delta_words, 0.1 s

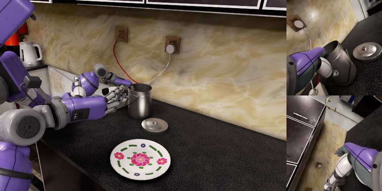R -111 208 531, 3 -13 99, 97 24 1, 96, tips 15 -12 123, 21 106 124, 4 106 125, -13 107 122. L -59 489 1090, 25 97 8, -92 26 -30, 4, tips 16 -37 125, 21 -55 126, 4 -57 126, -12 -64 122. Camera 599, 2 40 92, 100 -5 0

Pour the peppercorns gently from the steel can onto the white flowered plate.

R right 0 L right 0 tipaway 0 close 4t499495500i500504500m500500500r500500500
